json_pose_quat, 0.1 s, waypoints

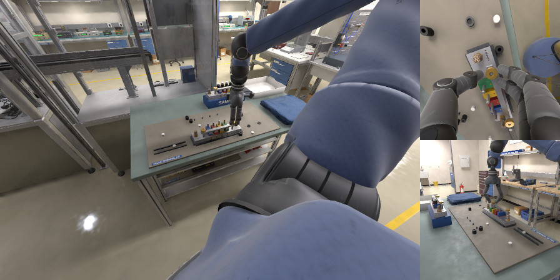R 449 -645 108, -1 0 -100, -66 75 0, 27, tips 0 -25 177, 15 24 178, -15 23 178. Base. Head -48 44. Camera 107 -70 586, 48 -53 -70, -74 -67 0
{"arm": {"position": [0.449, -0.645, 0.108], "rotation": [0.003, 0.355, -0.935, -0.001], "gripper": 0.027, "thumb": [0.000, -0.025, 0.177], "index": [0.015, 0.024, 0.178], "middle": [-0.015, 0.023, 0.178]}, "base": [0.000, 0.000, 0.000], "head": [-0.839, 0.766]}

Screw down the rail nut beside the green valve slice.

{"arm": {"position": [0.451, -0.643, 0.108], "rotation": [0.003, 0.686, -0.728, 0.001], "gripper": 0.026}, "base": [0.000, 0.000, -0.001], "head": [-0.826, 0.766]}
